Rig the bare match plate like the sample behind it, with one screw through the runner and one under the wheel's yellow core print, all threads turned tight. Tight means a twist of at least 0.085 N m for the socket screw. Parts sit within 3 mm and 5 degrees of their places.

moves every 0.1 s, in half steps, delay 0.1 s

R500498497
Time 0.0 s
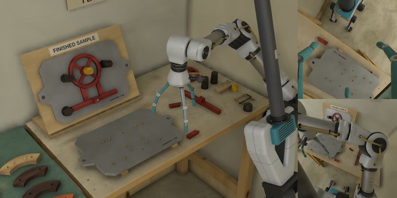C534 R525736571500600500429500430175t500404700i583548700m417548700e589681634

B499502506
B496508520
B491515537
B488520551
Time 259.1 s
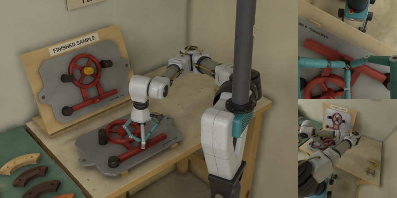C534 R490777572500600500441500420012t500488667i511507668m489506668e544714644

R500498497500348500500
R500498497502348499500
R500498497502348499500
R500498497502348499500e504484505
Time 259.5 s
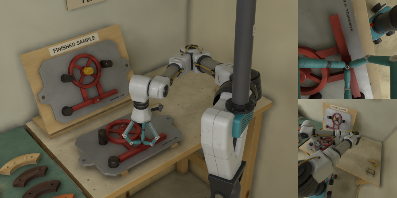C534 R490776572500600500510500400012t500488667i511507668m489506668e544713644

R500498497500348500500
R500498497500348500500
R500498497500348500500
R500498497500348500500t500502501i498498500m503499500
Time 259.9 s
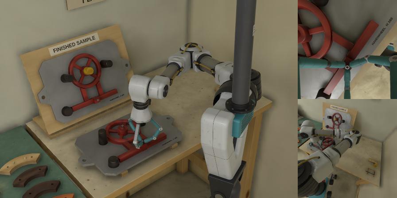C534 R490776572500600500586500449012t500488667i511507668m489506668e544711645

R500498497500348500500t500504501i496497500m505498500
R500498497500348500500t500505500i496497500
R502498496500348500500t500501499i499500499m501500499
R502500496500362500500t500502497i497498497m503498497e505488504
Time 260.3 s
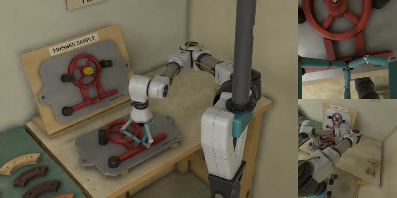C534 R490776572500600500598500519006t500491668i509505668m492505668e544710645

R502498496501440502500t500505496i494496495m506496495
R502498499501530502500t500506497i493495496m507496496
R500498497500600500500
R500498497500634500500
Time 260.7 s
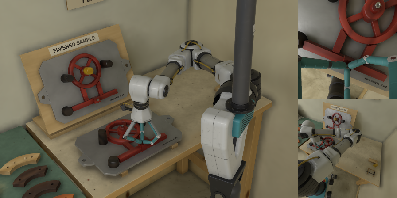C534 R490776572500600500593500537005t500491667i508504667m493505666e544709645

R500498497500646500500
R500498497500650500500
R500498497500652500500i492497496e507508503
R500500497501652502500
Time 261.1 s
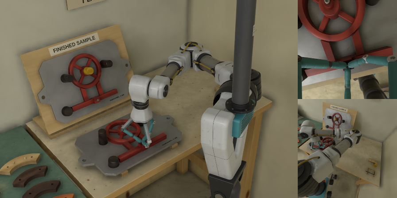C534 R490776572500600500591500458005t500491667i508504667m493505667e544711645

R500500497501652502500
R502498499501652502500
R502498499500652500500
R502498499500652500500
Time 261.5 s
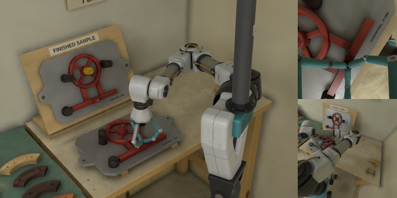C534 R490776572500600500540500408005t500491667i508504667m493505667e544712644

R502500496500652500500e507508503
R502500496498652501500
R502498496500652503500
R502498496501652502500
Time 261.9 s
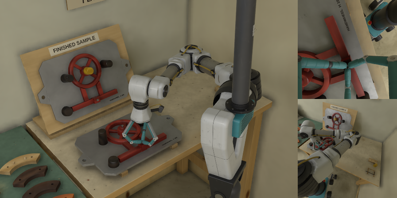C534 R490776572500600500459500409005t500492667i508504667m493505667e544714644

R502498496500652500500
R500498497500652500500
R502498496500652500500
R502498496500652500500e506510501
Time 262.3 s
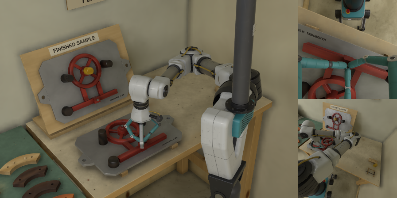C534 R490776572500600500402500480005t500492667i508504667m493505667e544716644

R500498497501652502500m506494496
R500498497501652502500
R500498497501652502500
R500498497498652501500
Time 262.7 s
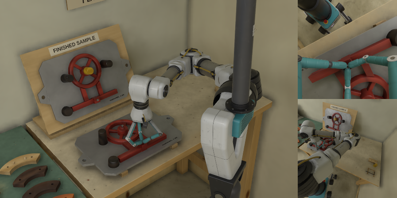C534 R490776572500600501419500559005t500492667i508504667m493505667e544718643

R500498497498652501500
R500498497500646500500e506508501
R500498497500606500500
R500498497500562500500i492497495
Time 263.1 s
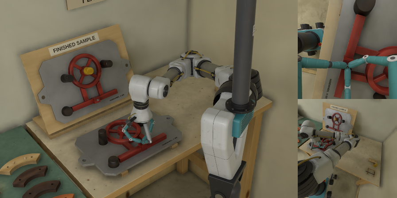C534 R490777572500600500483500599005t500492667i508504667m493505667e544720643

hold
hold
hold
hold
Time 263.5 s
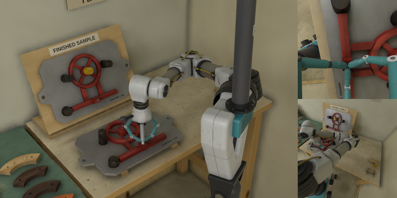C534 R490777572500600500495500600005t500492667i508504667m492505667e545720643

Rt500504498i494498496m504496497
R502498496500490500500t500501499i498499499m502499499
R502498496500452500500t500499500i501500500m499500500
R500498497502408499500t500499500i501501500m499501500
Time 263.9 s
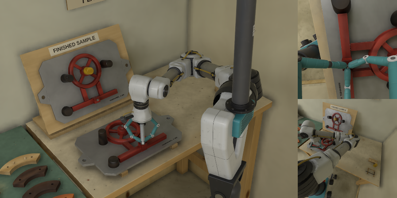C534 R490776572500600500482500598006t500491667i509505667m492505667e545720643

R500498497502376499500t500498500i502501500m498501500
R500498497500358500500t500498500i502501500m498501500
R500498497500352500500
R500498497500350500500
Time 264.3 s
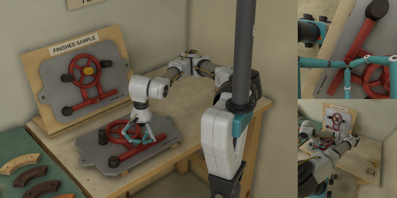C534 R490777572500600500419500559011t500488667i511506667m490506667e544719643

R500498497500348500500
R500498497500348500500t500499500e504480505
R500498497502348499500
R500498497502348499500
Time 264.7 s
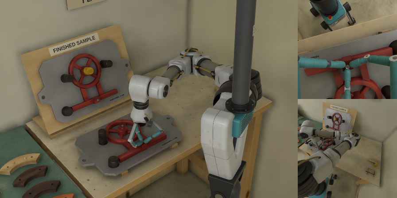C534 R490777572500600500402500480012t500488667i511506667m490506667e544716644

R500498497500348500500
R500498497500348500500
R502498499500348500500
R502498499502348499500
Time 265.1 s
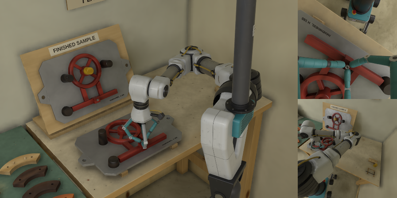C534 R490777572500600500441500419012t500487667i511506667m490506667e544714644

R500498497502348499500
R500498497500348500500
R500498497500348500500e506484505
R500498497500348500500
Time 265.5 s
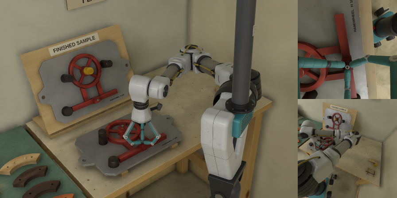C534 R490777572500600500530500405012t500487667i511506667m490506667e544713645

R500498497502348499500
R500498497500348500500
R500498497500348500500
R500498497500348500500t500502500i498499500m502499500
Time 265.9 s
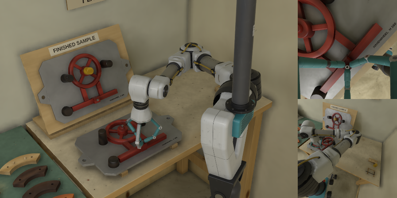C534 R490777572500600500586500449012t500487667i511506667m490506667e544711645

R502498496500348500500t500505500i496498500m504498500
R500498497500348500500e505486504
R500500497500348500500t500500501i496497500m500500501
R502500499501364502500t500502498i498498498m502499498
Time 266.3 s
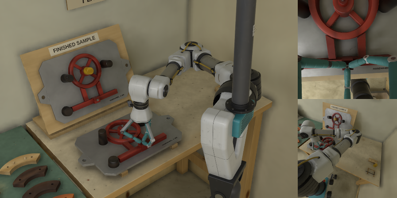C534 R490777572500600500592500539007t500490668i508505668m491505668e544709645

R500500497501440502500t500504497i495496496m506497496
R502498496500530500500t500507496i493496495m508496495
R502498496500600500500i494496496
R500498497500634500500t500505497
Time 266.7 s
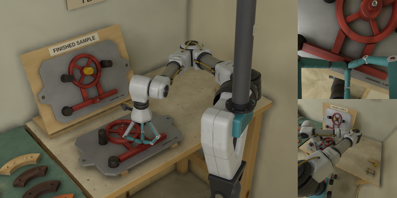C534 R490777572500600500593500537005t500491667i508504667m493505666e544709645

R500498497500646500500m506496497e506506501
R500498497500650500500
R500498497500652500500
R500498497501652502500
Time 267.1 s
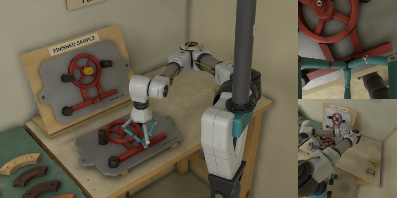C534 R490777572500600500591500458005t500491666i508504667m493505667e544710645

R500498497501652502500
R500498497501652502500
R500498497500652500500
R500498497500652500500e504508502
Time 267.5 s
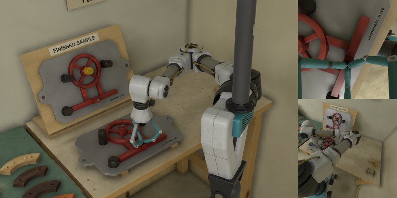C534 R490777572500600500530500405005t500491666i508504667m493505667e544713644

R500498497500652500500
R503498498500652500500
R503498498498652501500
R502498496498652501500
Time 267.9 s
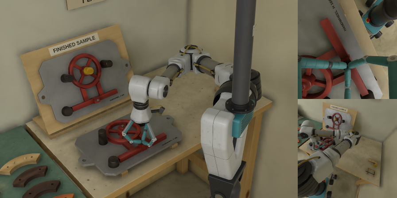C534 R490777572500600500441500420004t500492666i508504667m493505667e544714644

R502498496500652500500
R502500496500652500500i493497496m507495495
R500500497500652500500t500502500e506508501
R500500497501652502500t500502499i494496496
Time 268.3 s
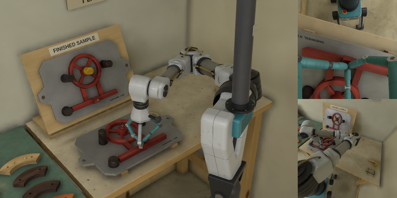C534 R490776572500600500400500490003t500494664i508504667m492505667e544716644

R500500497501652502500
R502500496500652500500
R502500496498652501500
R502500496498652501500
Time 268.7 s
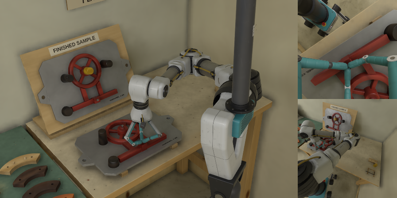C534 R490776572500600500419500559003t500493664i508504667m493505667e544718643

R502500496501652502500
R502500496501644502500
R502500496500606500500e506506501
R502500496500562500500
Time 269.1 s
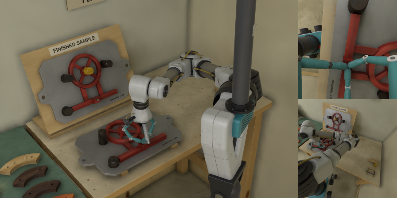C534 R490776572500600500483500599003t500493664i508504667m493505667e544721643

hold
hold
hold
hold
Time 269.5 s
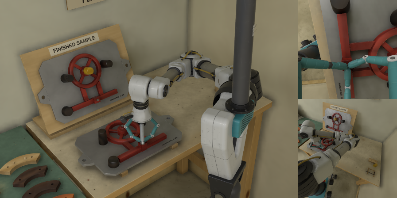C534 R490776572500600500496500600003t500493664i508504667m493505667e544720643

Rt500502500i495498497m505497497
R502498496501488502500t500501500i498499499m502499499
R502498496501450502500t500499500i501500500m499500500
R502498496500408500500t500498500i501500500m499501500
R500500497502374499500t500497500i502501500m498501500
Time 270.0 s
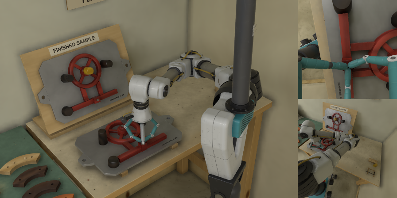C534 R490776572500600500482500598005t500493664i509505667m492505667e545720643

R500498497502358499500
R500498497500352500500
R500498497500350500500
R500498497500348500500t500501500e507482507
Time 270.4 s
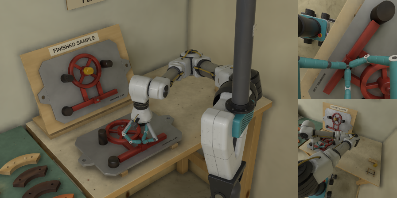C534 R490777572500600500413500550009t500491664i510505667m491506667e544718643

R500498497500348500500
R500498497502348499500m499500500
R500498497502348499500t500498502
R500498497502348499500
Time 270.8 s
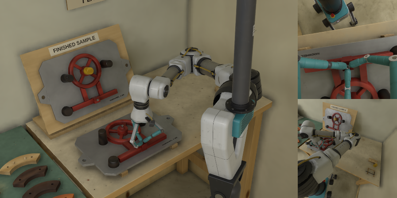C534 R490777572500600500405500470009t500491664i510505667m490506667e544716644

R500498497500348500500
R500498497500348500500
R500498497500348500500
R500498497502348499500t500499500i500501500
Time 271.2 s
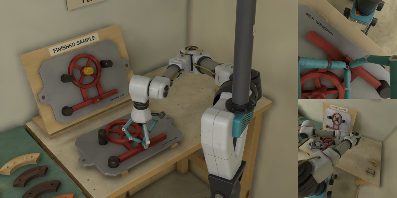C534 R490777572500600500459500409010t500490666i510505667m490506667e544714644

R500498497502348499500t500499501e504484505
R500498497502348499500t500499501
R500498497500348500500
R500498497500348500500
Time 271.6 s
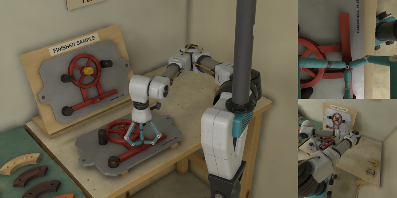C534 R490777571500600500540500408011t500488667i510506667m490506667e544712644

R500498497500348500500t500499500
R500498497500348500500
R500498497500348500500t500502500i498499500m502498500
R500498497500348500500t500504500i496497500m504497500e505486504
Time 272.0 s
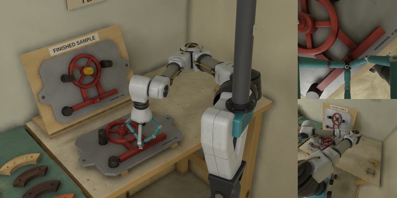C534 R490777571500600500591500458011t500487667i510506667m490506667e544711645

R502498499500348500500t500504500
R500498497501348502500t500500501i500499500m504498500
R500498497501364502500t500501499i498499499m502499499
R500500497501440502500t500504497i495497497m505498497
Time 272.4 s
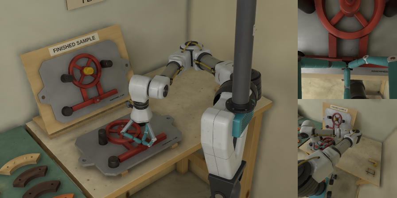C534 R490777572500600500592500539006t500490668i508505668m492504668e544709645

R500500497500530500500t500507495i492495495m507497495
R500500497500600500500t500505497i494495496m506497496
R500498497500634500500t500503499i495496497m505498497e504506502
R500500497500646500500m505497496
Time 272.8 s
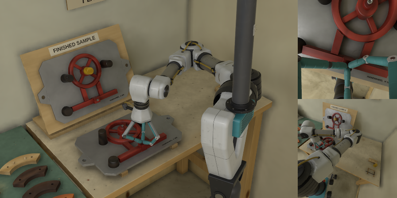C534 R490776572500600500598500519003t500493664i509504667m493504667e544710645

R500500497500652500500t500502500i493497496m506496496
R500500497500652500500t500503499i492497495
R502500499500654500500
R502500499500654500500
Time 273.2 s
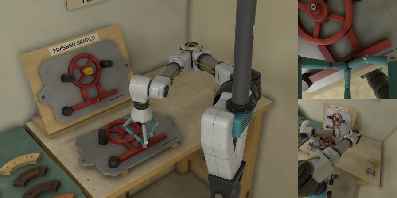C534 R490776571500600500586500449003t500493664i508504667m493504667e544711645

R502500499500652500500e507508503
R502500499500652500500
R502500499500652500500
R502500499498652501500
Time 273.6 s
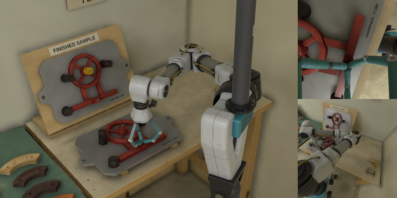C534 R490776572500600500520501402003t500493664i508504667m493504667e544713644

R503500498498652501500
R503500498498652501500
R503500498500652500500
R502500496500652500500e506508501
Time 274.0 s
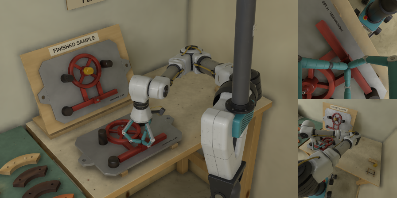C534 R490776572500600500433500426003t500494664i508505667m493505667e544715644

R502500496500652500500
R502500496500652500500
R502500496498652501500
R502500496498652501500
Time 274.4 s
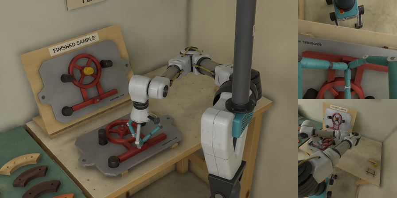C534 R490777572500600500400500501003t500494664i508505667m493505667e544716644

R502500496501652502500
R502500496500652500500
R502500496500652500500e504510499
R502498496501652502500
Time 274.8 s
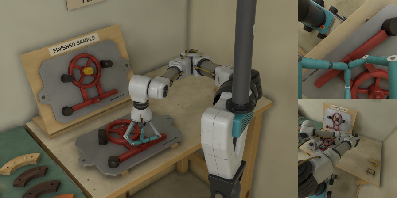C534 R490777572500600500426500567003t500494664i508505667m493505667e545719643

R502498496501644502500
R502500496501606502500
hold
R502498496500526500500
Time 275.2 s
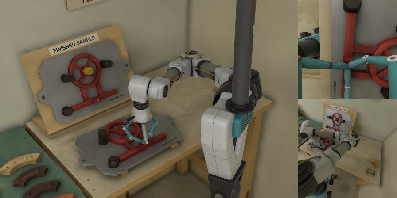C534 R490777572500600500491500600003t500494664i508504667m493505667e545720643

hold
hold
hold
R499500496t500502499i494497497m505496497
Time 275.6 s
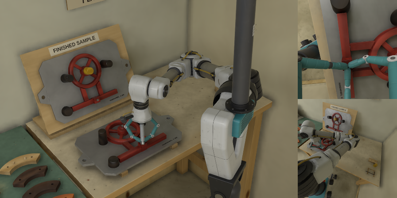C534 R490777572500600500495500600003t500494664i508504667m493505667e545720643

R499500496501490502500t500501500i498499499m502499499
R499500496501454502500t500499500i501500500m499500500
R499500496500414500500t500498500i501501500m499501500
R499498496500382500500t500497500i502501500m498501500
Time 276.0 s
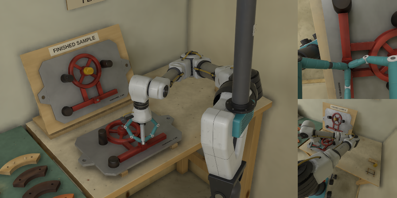C534 R490777572500600500483500599004t500494664i509505667m492505668e544720643

R500498497500368500500
R500498497500362500500
R499498498500360500500i501500500
R499498498502358499500e506484508
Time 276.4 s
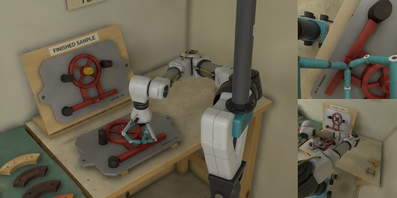C534 R490777571500600500417500556008t500491664i510506667m490506668e545719643

R499498498502358499500
R500498497502358499500
R500498497500358500500
R500498497500358500500t500500501
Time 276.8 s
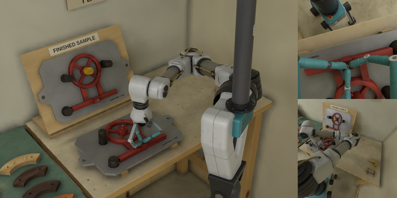C534 R490777572500600500402500481009t500491664i511506668m490506668e544716644

R500498497500358500500
R500498497500358500500
R500498497502358499500e505484506
R500498497502358499500
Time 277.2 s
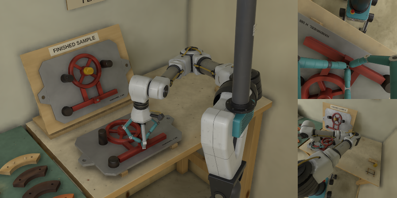C534 R490777572500600500436500423009t500491665i511506668m490506668e544715644

R500498497502358499500
R500498497500358500500
R500498497500358500500
R500500497500358500500t500501499
